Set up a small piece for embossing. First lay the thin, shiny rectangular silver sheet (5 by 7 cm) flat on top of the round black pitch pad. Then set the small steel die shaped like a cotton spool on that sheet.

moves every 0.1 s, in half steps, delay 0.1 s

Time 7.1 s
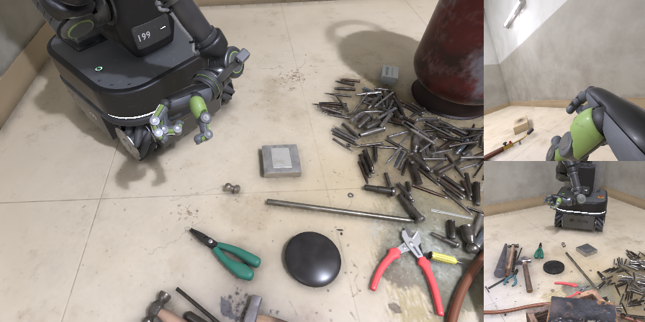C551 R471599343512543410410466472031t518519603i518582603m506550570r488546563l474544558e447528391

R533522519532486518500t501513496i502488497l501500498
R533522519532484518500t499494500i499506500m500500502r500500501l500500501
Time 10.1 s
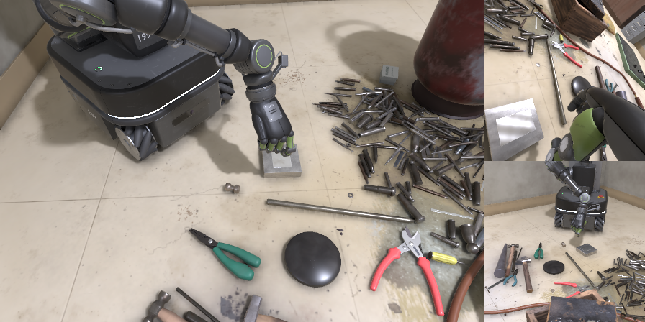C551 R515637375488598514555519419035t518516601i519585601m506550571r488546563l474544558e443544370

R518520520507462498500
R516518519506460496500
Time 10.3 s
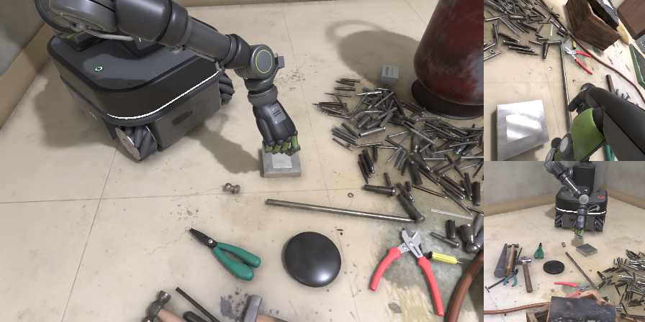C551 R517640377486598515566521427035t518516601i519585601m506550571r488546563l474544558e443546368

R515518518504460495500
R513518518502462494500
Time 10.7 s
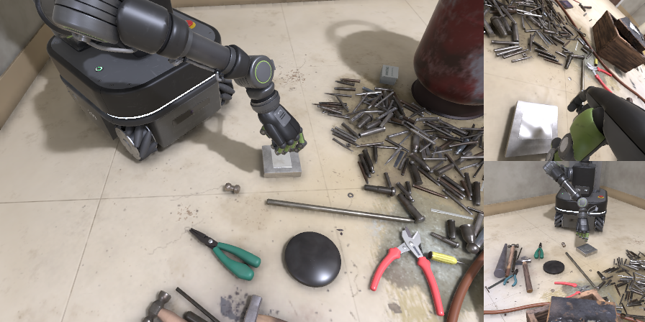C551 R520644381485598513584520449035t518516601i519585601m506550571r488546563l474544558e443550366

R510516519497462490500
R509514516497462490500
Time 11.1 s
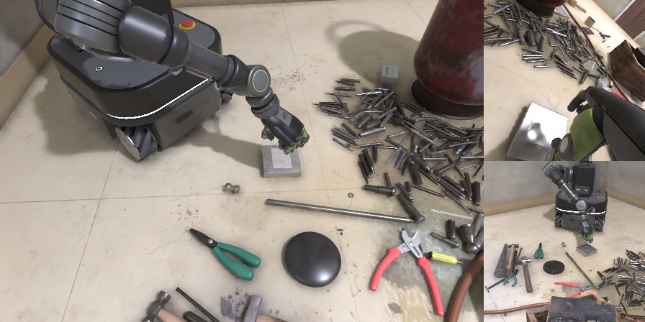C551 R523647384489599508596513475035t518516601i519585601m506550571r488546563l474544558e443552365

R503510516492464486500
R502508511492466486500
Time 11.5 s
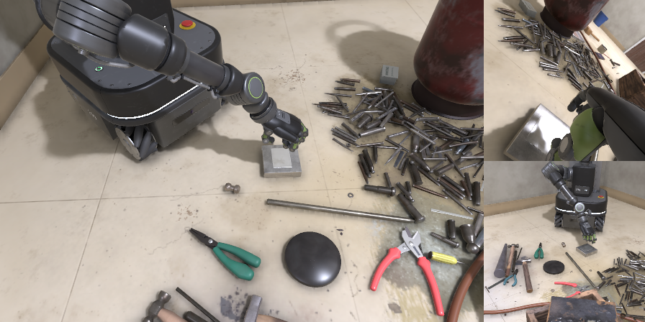C551 R523649387498600501600502501035t518516601i519585601m506550571r488546563l474544558e442554364

hold
hold
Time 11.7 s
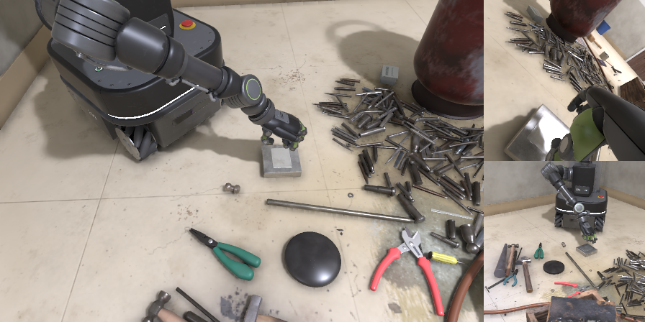C551 R523650387499600500600501504035t518516601i519585601m506550571r488546563l474544558e442555363

hold
R501498498500500500500
hold
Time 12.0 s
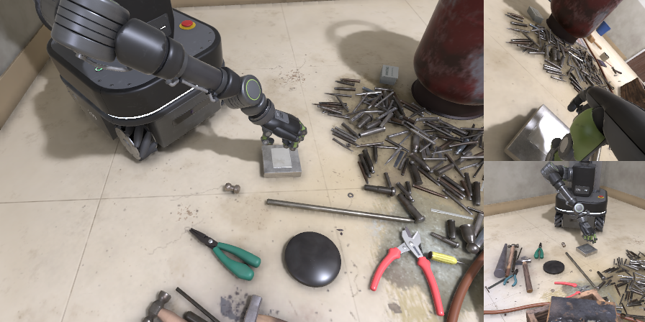C551 R523650387499600500600501504035t518516601i519585601m506550571r488546563l474544558e442555363

R499510497
R496522494
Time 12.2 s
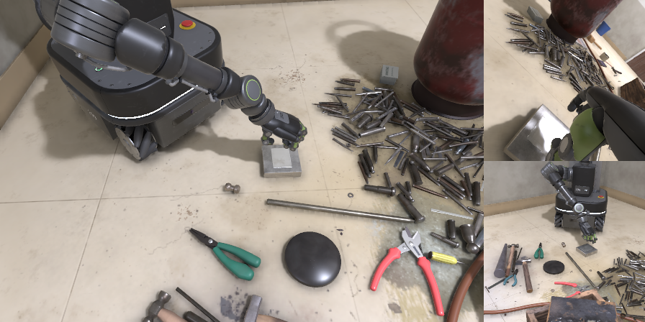C551 R523650387499600500600501504035t518516601i519585601m506550571r488546563l474544558e442555363

R492538488500502500500
R490544488
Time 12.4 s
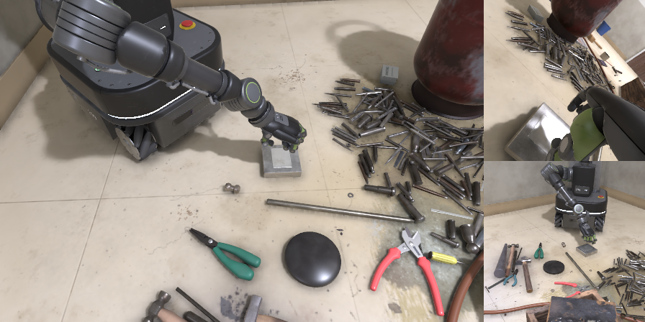C551 R523652386499600500600501504035t518516601i519585601m506550571r488546563l474544558e442557363

R493542491500502500500
R498532495
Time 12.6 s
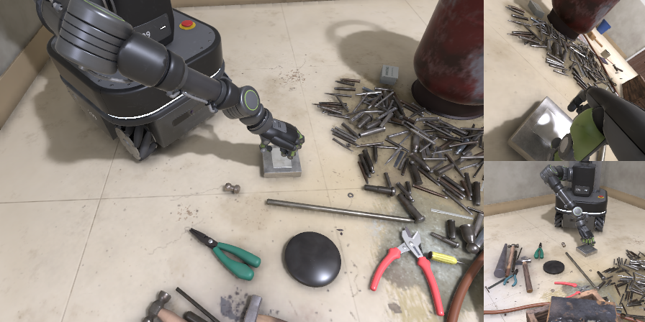C551 R522657385499600500600501503035t518516601i519585601m506550571r488546563l474544558e441561362

R499526497
R500522500t500502498i500498497
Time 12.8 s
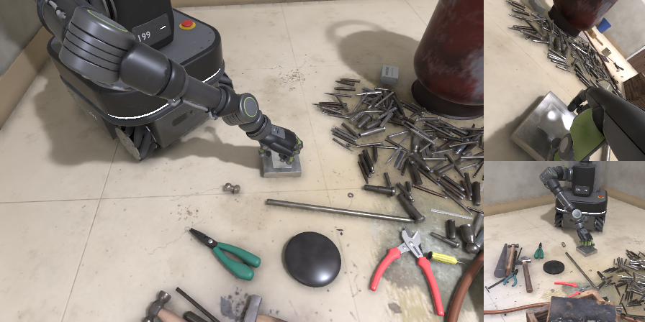C551 R522660384499600500600501503035t518516601i519585601m506550571r488546563l474544558e441564361

R500516500t500502500i500498500m500500499
R498512499t500504499i500497500m500500497r500500498l500500498
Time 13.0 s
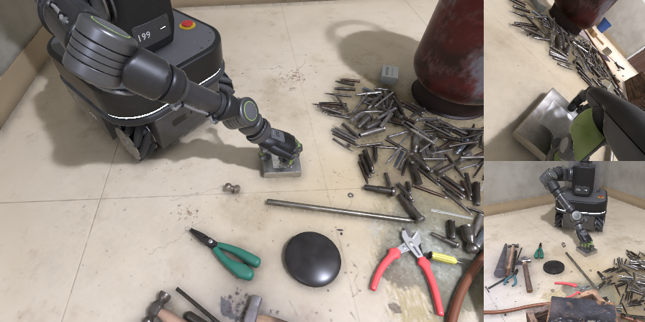C551 R522663384499600500600501503035t518516600i519584600m506550571r488546563l474544558e442566361

R497512501t500504499i500496500
R496514500m500500497r500500498l501500498
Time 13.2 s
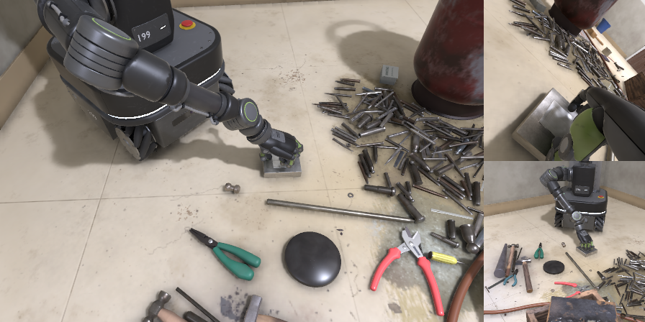C551 R522663384500600500600500503033t518517599i519583599m506550570r488546563l474544557e442566361

R496514500m500500497r500500498l501500498
Rt501503499i501497499r500500498
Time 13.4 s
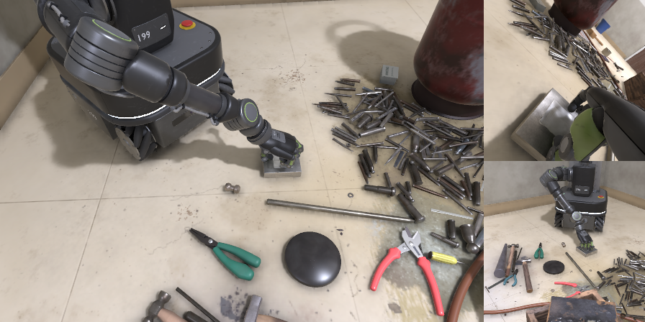C551 R522663384500600500600500503030t518519598i519582598m506550568r488546562l474544556e442567361

hold
Rt501504499i501497499m500500498r500500498l500500499
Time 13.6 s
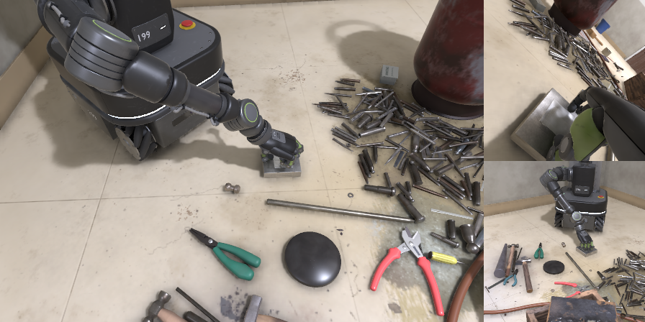C551 R522663384500600500600500503029t518520598i519581597m506550566r488546560l475544555e442567361

hold
hold
R496508500499510502500
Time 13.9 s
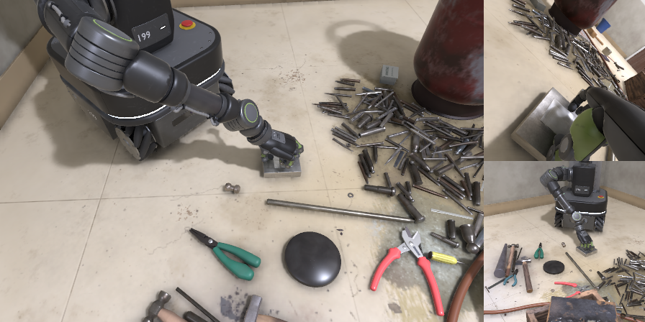C551 R522664384500600500600500502029t518521597i520582597m506550564r488546559l475544554e442567361

R494506500499520502500t500502500r500501499l500501499
R494506500499530502500m500500501l500501500e487530489
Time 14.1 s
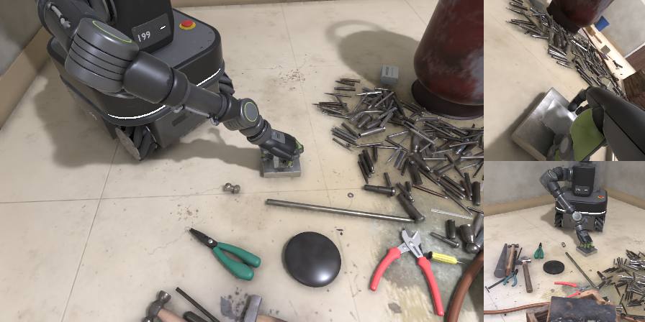C551 R522664384500600500600500498029t518521597i520582597m506550564r488546559l475544554e442567361

R494506498500536500500i499497500r500501500
R494506498500538500500l500500501
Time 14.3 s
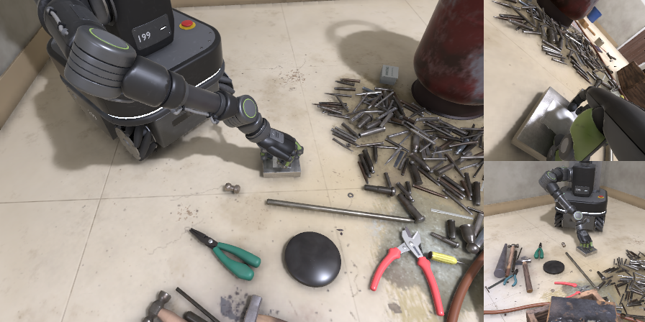C551 R522664384500600500599500487029t518521597i520582597m506550565r488547558l474545553e440570360

R494506498500540500500r500500501
R496506500499540502500m500500501
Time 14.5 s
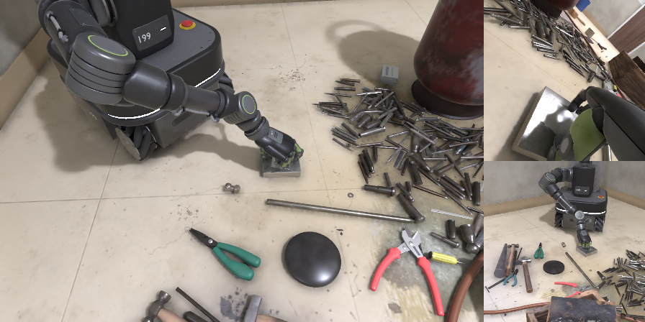C551 R521663384500600500597500474029t518521597i519582597m506550565r488547558l474545554e439572359

R494506500499540502500
R491506495499538502500
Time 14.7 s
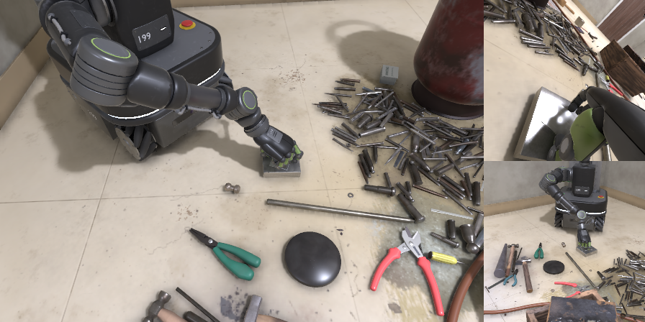C551 R521663384500600500592500461029t518521597i519582597m506550565r488547559l474545554e440574360

R486506491500538500500e501516503
R480506484500538500500t501501500e499518502
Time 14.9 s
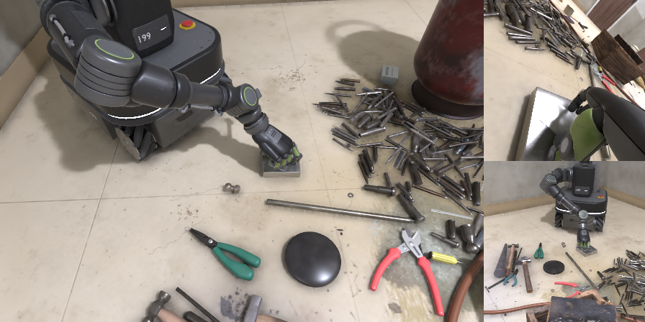C551 R521663383500600500586500449029t518521597i519582597m506550566r488547559l474545554e441575361

R474506479499534502500e494512498
R474506479499524502500
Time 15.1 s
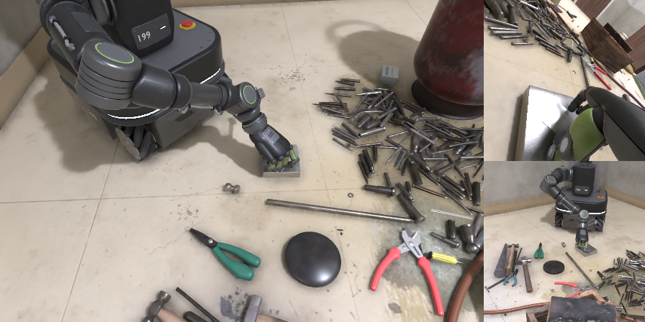C551 R519663381500600501579500438029t519521597i519582597m506550566r488547559l474545554e441576361

R474506479499514502500r500500501
R475506480
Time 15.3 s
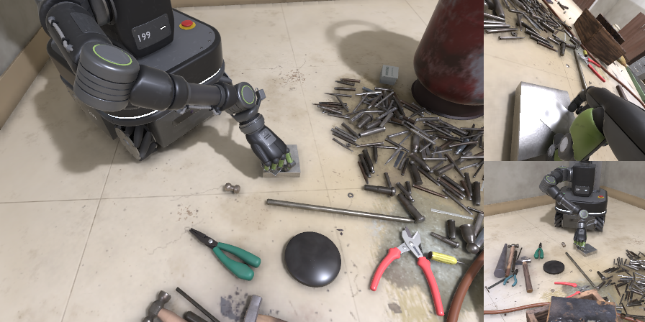C551 R516664379500600501574500433029t519521597i519582597m506550566r488547559l474545554e440577360

R475506480499502502500
R475506480
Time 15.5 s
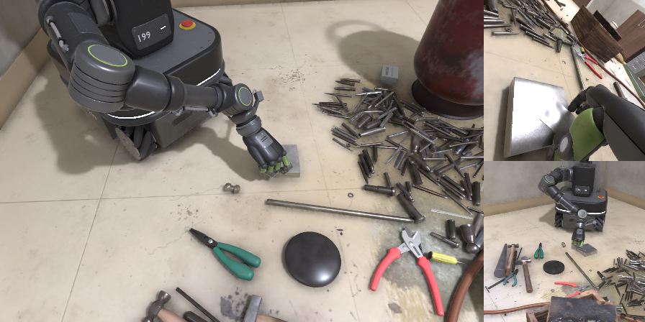C551 R514663377500600500573500432029t519521597i519582597m506550566r488547560l474545554e438576359

R477506481
hold
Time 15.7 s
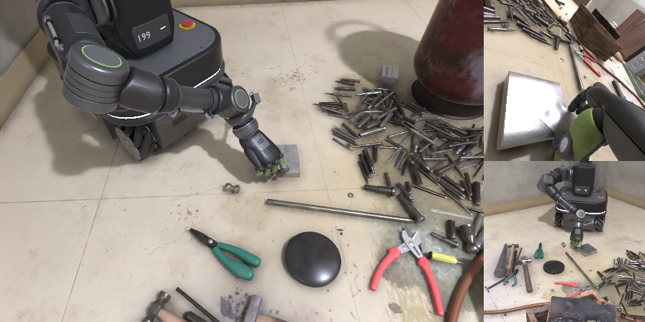C551 R512664375500600501573500432029t519521597i519581597m506550566r488547560l474545554e436575357

hold
R496502499
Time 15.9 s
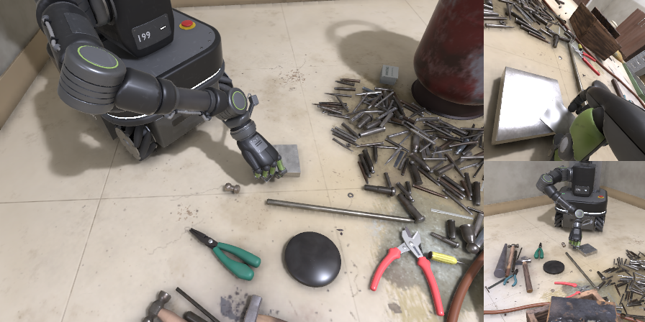C551 R511664374500600500573500432029t519520597i519581597m506550566r488547560l474545554e435575357

hold
hold
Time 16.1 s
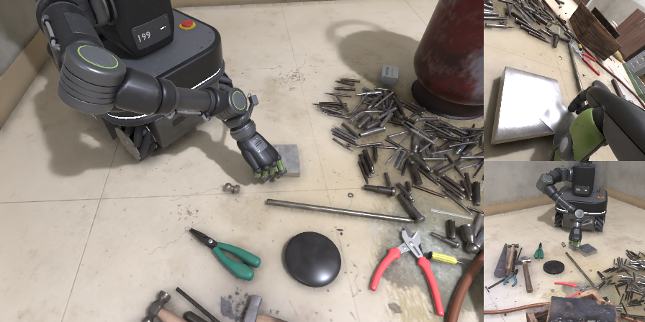C551 R511664374500600500573500432029t519520597i519581597m506550566r488547560l474545554e435575357

hold
Rt500504499i501496500r500500499
Rm500500499r500500498l500500499
R498500499i500496500m500500498
R498496499
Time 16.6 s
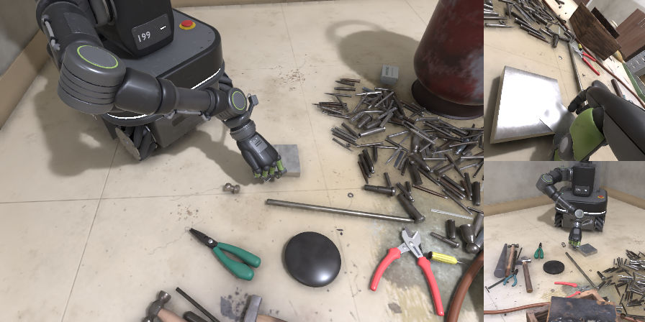C551 R511664374500600500573500432028t519521597i519581597m506550566r488547559l474545554e435575357

R498492499r500500499
R501486498
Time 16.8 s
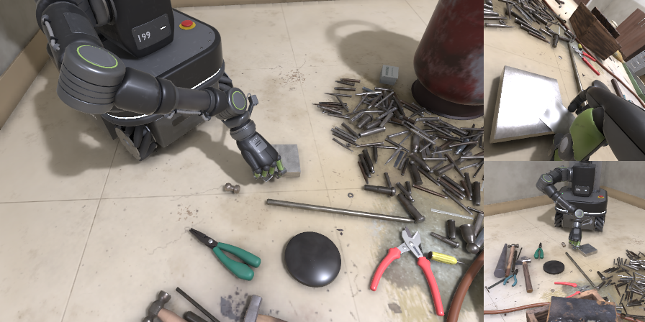C551 R511664374500600500573500432028t519521597i519581597m506550564r488547558l474545553e435575357

R502472494
R506460485
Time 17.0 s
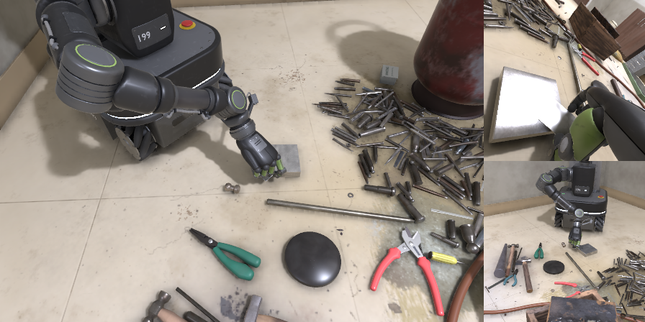C551 R511663374500600500573501432028t519521597i519581597m506550564r488547558l474545553e435574357

R515450461498502499500t500505499i501495499m500500499r500501499l500500499
R522450436e478480490
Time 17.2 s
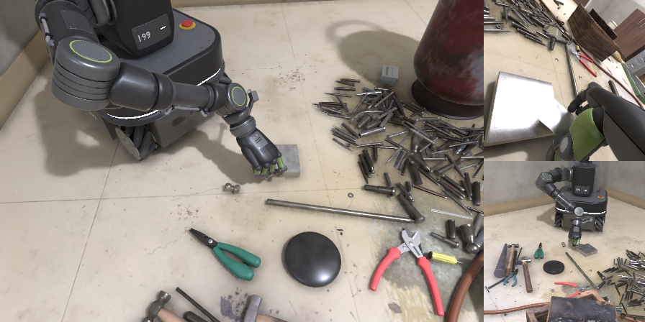C551 R511659373500600500573500432028t519521597i519581597m506550564r488547558l474545553e434572356

R530464413499502497500m500500498r500500498l500500498
R533486401497504497500
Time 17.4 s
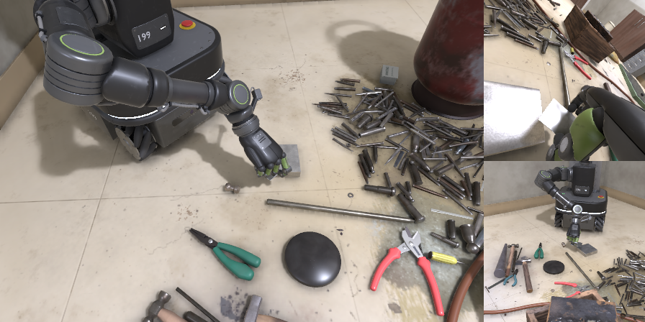C551 R514652364500600500572500431028t519521597i519580597m506550563r488548557l474545552e431569355

R535498396495504496500
R535498396495502496500
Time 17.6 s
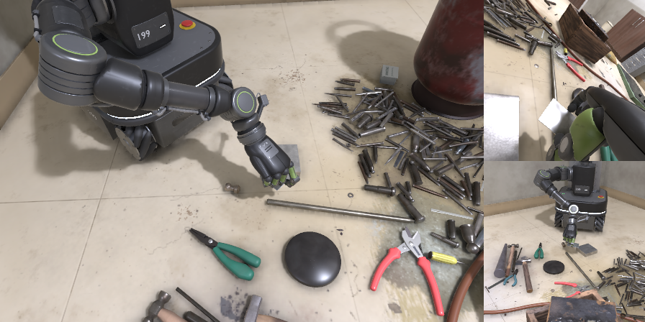C551 R517652357501600499572499430028t519521597i519580597m506550562r488547556l474545551e431569355

R535498396495502496500
R536498398495504496500e524526511
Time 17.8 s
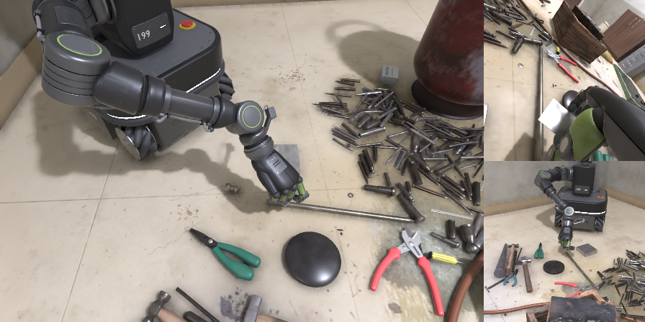C551 R521652346502600498571497430028t519521597i519580597m506550562r488547556l474545551e432569356

R536500394495504496500
R536502398497504497500
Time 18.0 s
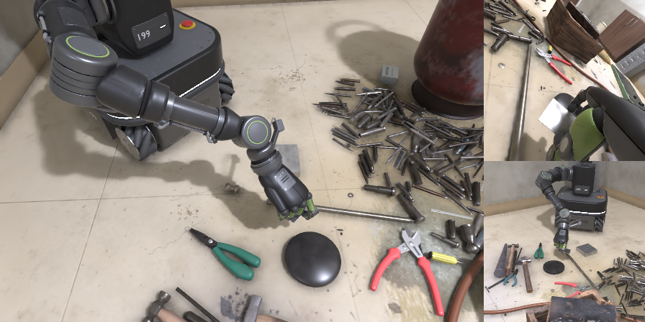C551 R525652335503600496570495429028t519521597i519580597m506550562r488547556l474545551e435571357

R532512414497502497500
R525526439497502497500
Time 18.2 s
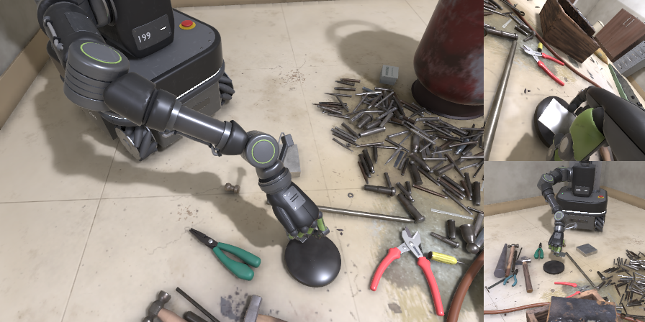C551 R528652324504600496569494428028t519521597i519580597m506550562r488547556l474545551e438575359

R516534463
R511534483
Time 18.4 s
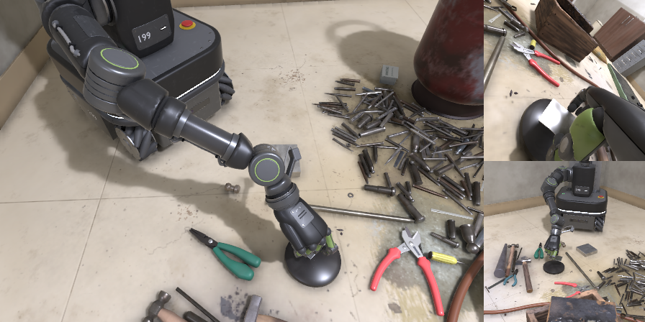C551 R531655317505600495569493428028t519521597i519580597m506550562r488547556l474545551e443580363

R506530496
R502520501
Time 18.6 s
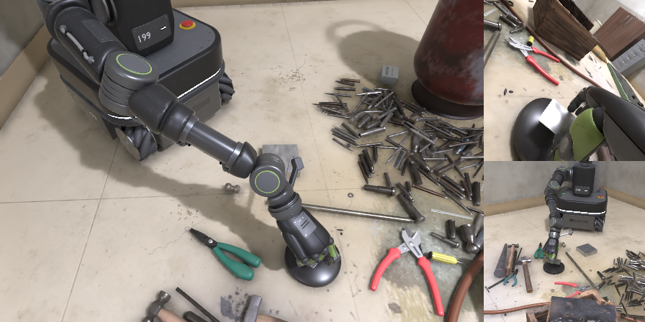C551 R532658315505600495568493427028t519521597i519580597m506550562r488547556l474545551e446585367

R500510500498500499500
hold
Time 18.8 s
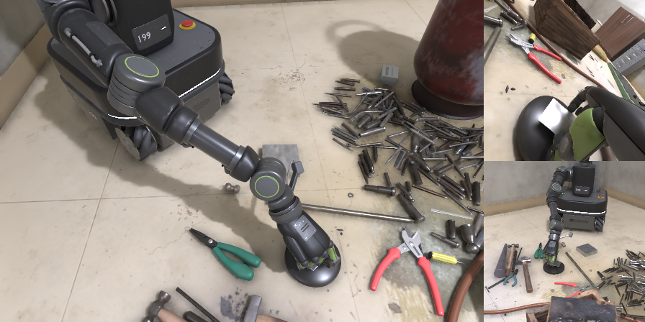C551 R532661315505600495568493427028t519521597i519580597m506550562r488547556l474545551e448588369

hold
hold
